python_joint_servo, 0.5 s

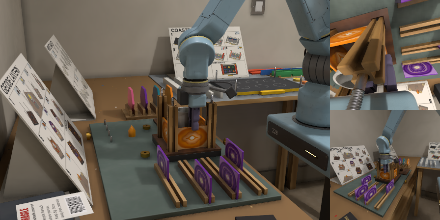R joints -21 32 -14 117 4 38 -13, 502 76 101, 0 0 -100, 0 100 0, 12. Torso joints 530. Base. Camera 806 905 406, -25 -92 -29, -97 26 0
arm.servo_j([-0.360, 0.561, -0.247, 2.034, 0.068, 0.667, -0.225])
arm.gripper.move(0.012)
torso.move(0.530)
base.move(0.000, 0.000, 0.000)

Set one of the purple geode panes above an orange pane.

arm.servo_j([-0.433, 0.390, -0.322, 1.906, -0.115, 1.015, -0.161])
